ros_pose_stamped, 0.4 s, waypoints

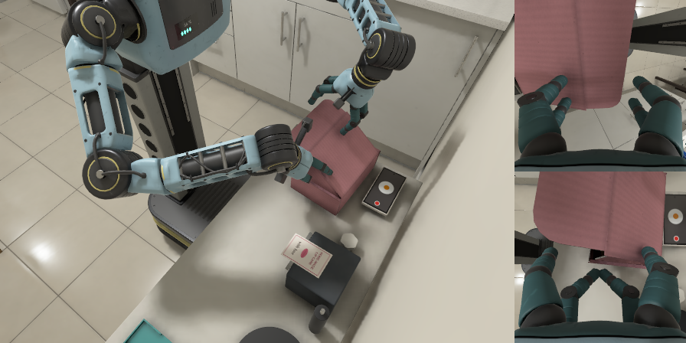R 475 -94 110, -2 54 -84, 100 3 0, 112, tips 19 -66 131, 19 65 132, -19 5 131, -19 -8 133. L 474 52 175, -39 4 -92, -92 8 39, 89, tips 18 52 131, 19 -53 131, -19 -53 131, -19 52 131. Base. Camera 686 -554 755, -36 49 -80, 82 57 -2
right_pose: {position: {x: 0.4750, y: -0.0937, z: 0.1105}, orientation: {x: -0.668, y: -0.689, z: -0.197, w: 0.202}}
right_gripper: {position: 0.1117}
right_thumb: {thumb_x: 0.0186, thumb_y: -0.0660, thumb_z: 0.1313}
right_index: {index_x: 0.0186, index_y: 0.0645, index_z: 0.1316}
right_middle: {middle_x: -0.0186, middle_y: 0.0051, middle_z: 0.1313}
right_ring: {ring_x: -0.0186, ring_y: -0.0077, ring_z: 0.1325}
left_pose: {position: {x: 0.4740, y: 0.0516, z: 0.1746}, orientation: {x: 0.663, y: -0.722, z: -0.148, w: 0.134}}
left_gripper: {position: 0.0886}
left_thumb: {thumb_x: 0.0183, thumb_y: 0.0522, thumb_z: 0.1309}
left_index: {index_x: 0.0186, index_y: -0.0526, index_z: 0.1312}
left_middle: {middle_x: -0.0186, middle_y: -0.0529, middle_z: 0.1312}
left_ring: {ring_x: -0.0186, ring_y: 0.0521, ring_z: 0.1311}
base: {forward: 0.0000, left: 0.0000, turn_left: 0.000}

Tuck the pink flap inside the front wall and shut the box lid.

right_pose: {position: {x: 0.4750, y: -0.0936, z: 0.1103}, orientation: {x: -0.668, y: -0.689, z: -0.197, w: 0.203}}
right_thumb: {thumb_x: 0.0186, thumb_y: -0.0659, thumb_z: 0.1313}
right_index: {index_x: 0.0186, index_y: 0.0642, index_z: 0.1317}
right_middle: {middle_x: -0.0186, middle_y: 0.0019, middle_z: 0.1297}
right_ring: {ring_x: -0.0186, ring_y: -0.0035, ring_z: 0.1310}
left_pose: {position: {x: 0.4844, y: 0.0505, z: 0.1719}, orientation: {x: 0.663, y: -0.722, z: -0.147, w: 0.134}}
left_gripper: {position: 0.0539}
left_thumb: {thumb_x: 0.0184, thumb_y: 0.0329, thumb_z: 0.1310}
left_index: {index_x: 0.0186, index_y: -0.0347, index_z: 0.1313}
left_middle: {middle_x: -0.0186, middle_y: -0.0354, middle_z: 0.1313}
left_ring: {ring_x: -0.0186, ring_y: 0.0333, ring_z: 0.1312}
base: {forward: -0.0001, left: -0.0002, turn_left: 0.000}
